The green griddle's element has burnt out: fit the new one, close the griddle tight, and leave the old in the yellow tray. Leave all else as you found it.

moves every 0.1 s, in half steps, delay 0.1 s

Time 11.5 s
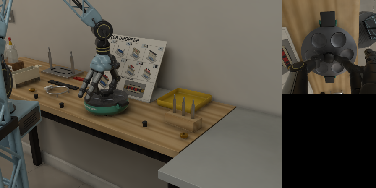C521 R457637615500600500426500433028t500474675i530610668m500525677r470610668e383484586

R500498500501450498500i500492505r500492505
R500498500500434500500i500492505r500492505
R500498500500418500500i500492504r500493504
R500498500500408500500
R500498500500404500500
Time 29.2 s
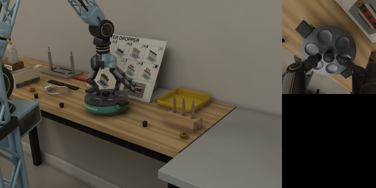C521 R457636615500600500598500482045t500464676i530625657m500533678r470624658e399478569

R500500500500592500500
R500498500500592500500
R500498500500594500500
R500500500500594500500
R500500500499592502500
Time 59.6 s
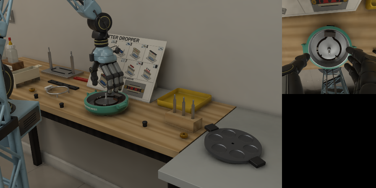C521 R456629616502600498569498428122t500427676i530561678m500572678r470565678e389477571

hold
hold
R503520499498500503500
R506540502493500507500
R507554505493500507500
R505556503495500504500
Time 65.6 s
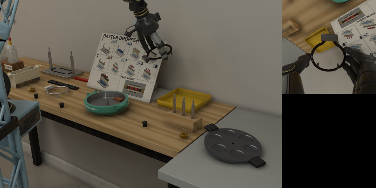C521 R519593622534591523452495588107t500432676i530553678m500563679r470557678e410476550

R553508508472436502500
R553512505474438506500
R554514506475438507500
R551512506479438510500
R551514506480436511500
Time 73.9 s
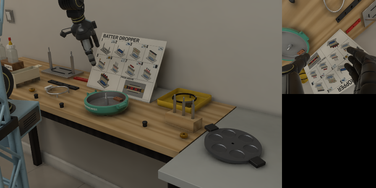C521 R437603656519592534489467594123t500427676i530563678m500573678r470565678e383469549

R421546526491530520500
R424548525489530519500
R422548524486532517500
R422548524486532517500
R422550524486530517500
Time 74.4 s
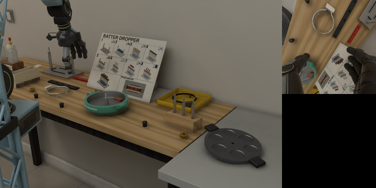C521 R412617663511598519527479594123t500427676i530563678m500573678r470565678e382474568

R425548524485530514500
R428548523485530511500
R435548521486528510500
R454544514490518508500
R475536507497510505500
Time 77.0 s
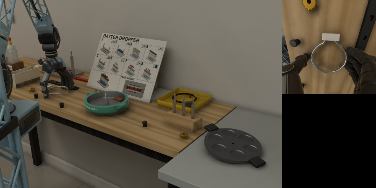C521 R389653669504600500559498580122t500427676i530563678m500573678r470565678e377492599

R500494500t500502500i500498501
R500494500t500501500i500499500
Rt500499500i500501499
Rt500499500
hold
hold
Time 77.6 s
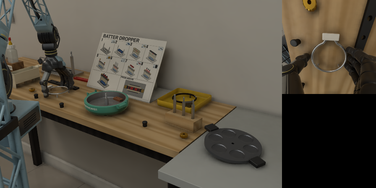C521 R389652669504600500559498581121t500428676i530562679m500573678r470565678e376491599

Rt500515501i500485500m500487501r500485500
Rt500519501i500483500m500486501r500483501
Rt500518501i500484500m500487501r500484500
Rt500524501i500484499m500487500r500484499
Rt500526501i500484499m500484500r500484499
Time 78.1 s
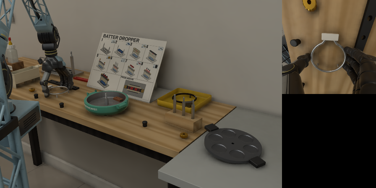C521 R389652669504600500559498580108t500432676i530554679m500563678r470556679e376491599

hold
Rt500529500
hold
Ri499486499r501485500
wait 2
R501476498
R502450497503502499500
R515432486508510498500
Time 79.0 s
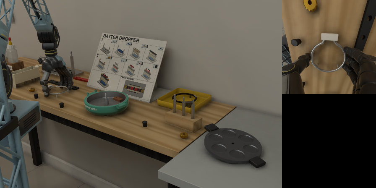C521 R389648669504600500559497580107t500432677i530553679m500562678r470556679e376488595

R527432475516520499500
R541446465523530499500
R551464458527536499500
R552472453529538500500
R555472453530538502500
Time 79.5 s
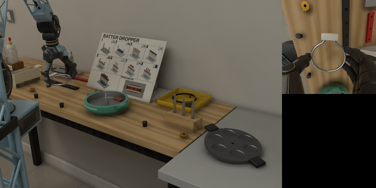C521 R398635662507599515575485564107t500432677i530553679m500562678r470556679e376479578

R558474450528540505500
R562476448524542507500
R567478444516548509500
R571480440506550512500
R573484441502552511500
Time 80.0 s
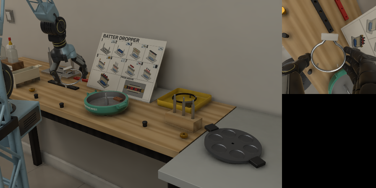C521 R416627647513593534596479520107t500432677i530553679m500562678r470556679e379471558

R576486443502554511500
R573486443501552513500
R573486443498550513500
R570492448491546516500
R562498456486544520500
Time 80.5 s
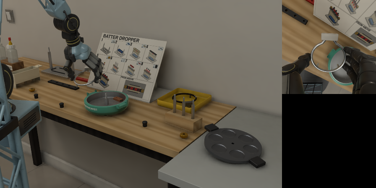C521 R437623631516595527595492471107t500432677i530553679m500562678r470556679e380470553

R560504459481542521500
R557504459478538521500
R555506463476538520500
R551512465476536517500
R541534472479528512500
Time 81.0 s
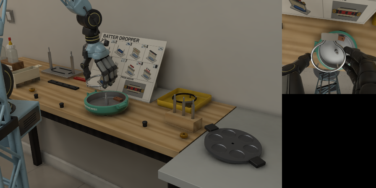C521 R452625619503600506578501437107t500432677i530553679m500562678r470556679e387475566

R528556480487518508500
R514556490493508503500
R504542498497502501500
R498522499
R500508500
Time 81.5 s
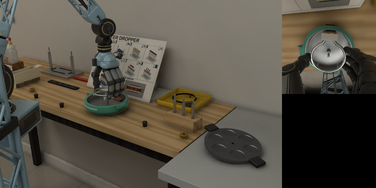C521 R457636616498600497570499428107t500432677i530553679m500562678r470556679e393481577

hold
R500500500
hold
R500500500
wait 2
R500502500
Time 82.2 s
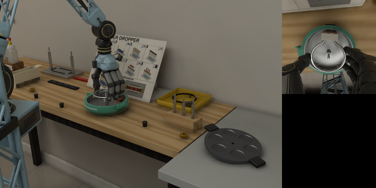C521 R457637616498600497570499428107t500432677i530553679m500562678r470556679e394481578

R500506500
R501508498
R501510498
R500510500
R502510501
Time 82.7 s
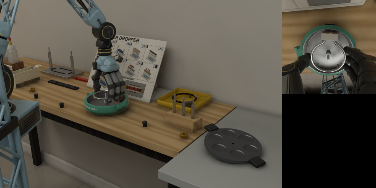C521 R458639615498600497570499428107t500432677i530553679m500562678r470556679e395482579

R502508501
R501506498
R500506500
R500508500
R500508500
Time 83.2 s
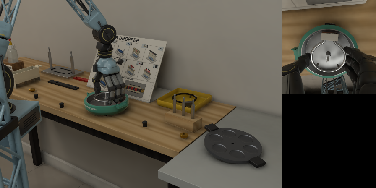C521 R458642616498600497570499428107t500432677i530553679m500562678r470556679e396483581

R499508497
R499506497
R500506500
R500506500
hold
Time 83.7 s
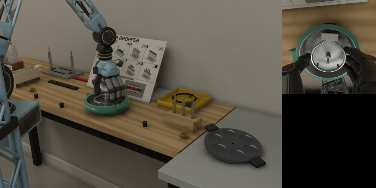C521 R458644615498600497570499428107t500432677i530553679m500562678r470556679e397484582

R500500500
hold
hold
R500502500
R500504500499502502500
R502508501
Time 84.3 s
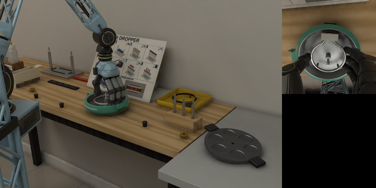C521 R458645615498600497570499428107t500432677i530553679m500562678r470556679e397484582

R502510501498500503500
hold
hold
R500500500
hold
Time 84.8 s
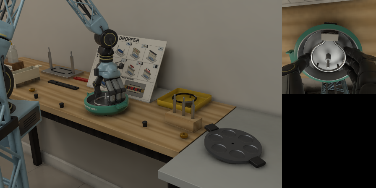C521 R458647615496600495570500428107t500432677i530553679m500562678r470556679e399486584

hold
Rt500487498i500510500m500511499r500512500
Rt500484497i500515499m500513498r500516499
Rt500482496i500517499m500515498r500517498
Rt500491498i500516498m500506499r500506499
Rt500495499m500499501r500498500
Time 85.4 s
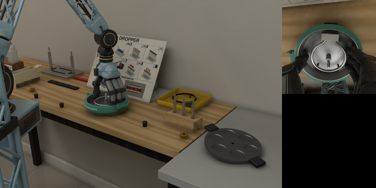C521 R458646616496600495570499428127t500423676i530560679m500573677r470568679e398486584

Rt500495500i500511498m500496502r500494500
Rt500497500i500506498m500493503r500490501
Ri500503498m500497501r500496501
Rt500499500i500500499r500500501
Rt500501500i500499500m500501499r500503500
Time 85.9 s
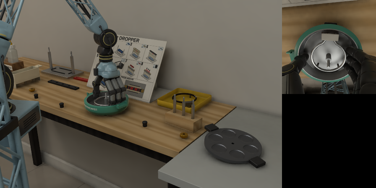C521 R458646616497600495570499428123t500422676i530560678m500569679r470562679e398486584

hold
Rt500502500i500498501m500501499
R501498498i500497502
R501480498i500496503
R500458500t500501500i500498501
R500448500t500504500i500501499r500501499
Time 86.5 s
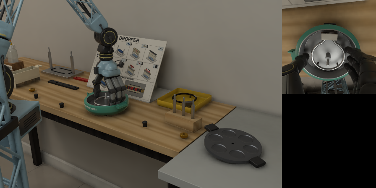C521 R458642615496600496569499428122t500424676i530557680m500570678r470564679e396484581

R498454499t500505500i500503498
R500474500t500505500
Rt500504500
hold
Ri500501500
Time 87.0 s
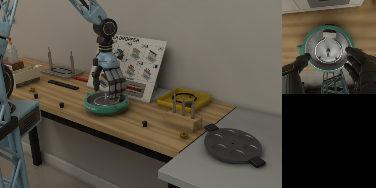C521 R458636616496600496569500428116t500430676i530560678m500570678r470564678e394481578

R501496498t500503500i500530497m500498500r500529496
R505478496499498497500t500506500i500565478m500495500r500560479
R512460489502494494500t500509500i500558478m500492500
R529454476508488488500t500511500m500490500r500530482
R545458463511482484500t500509500m500489500
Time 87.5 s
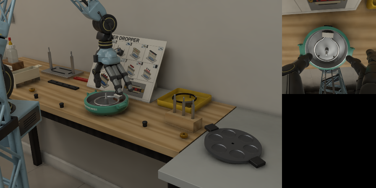C521 R460630614500600497572498431103t500437676i530620661m500564678r470620661e392479574

R555464455512480479500t500503500m500489500
R559468453511478476500t500498500m500488500
R559470453511478476500t500500499m500488500
R562470453510478475500t500505499m500488500
R563472451508476474500t500509500m500489500
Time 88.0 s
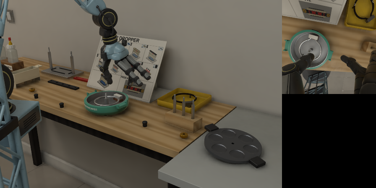C521 R478619601520597511585488448079t500442676i530625657m500545678r470625657e390472554

R564474449505476475500t500511500m500495500
R571476447500476478500t500511500m500495500
R575480445495476482500t500512500m500496500
R581486442490474483500t500507500m500499500
R585488440486472485500t500506499i500498502m500489498r500498502
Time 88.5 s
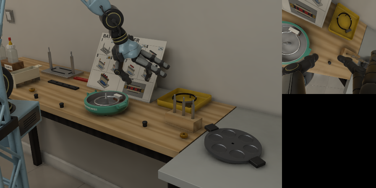C521 R498613586535592517591471470056t500457676i530625657m500537678r470625657e395471546

R586490438484472489500t500501500i500500499m500499500r500500501
R586492438484474489500t500503500
R586492438482474490500t500506499i500499500m500495499r500499501
R586492438481472492500t500514497i500499501m500480494r500496504
R585498440482472497500t500501500i500505496m500502500r500501499
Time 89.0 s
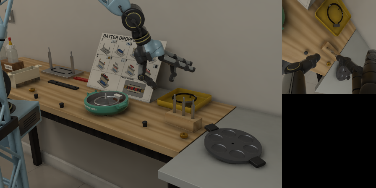C521 R520611571539591513592461498045t500462675i530619662m500531677r470623659e405473545

R583504440484474506500t500499501i500505496
R579508445485476514500t500495502i500505496m500513503
R574512449486476517500i500503497e586540491
R569516453488476521500
R569516453490476522500i500502498
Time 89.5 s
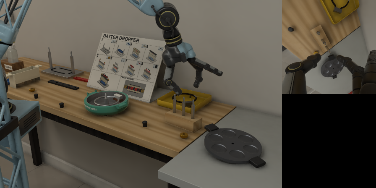C521 R543614555523597507593476529049t500462676i530622659m500535678r470624657e430484543

R570522456490476522500i500504497
R567530456490478522500
R554550464493482517500i500502498
R537570475496488512500
R519566486498494506500
